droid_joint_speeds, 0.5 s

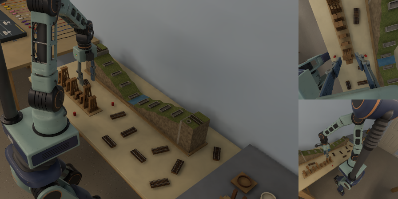R joints -36 7 -3 126 0 46 -57, 327 198 170, 1 0 -100, 100 1 1, 54. Torso joints 337. Base. Camera -370 -1013 1112, 54 58 -61, 76 -65 6

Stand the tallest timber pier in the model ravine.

[0.00, 0.05, 0.01, 0.08, 0.00, -0.13, 0.00, 0.61, 0.000, 0.000, 0.000, 0.000]
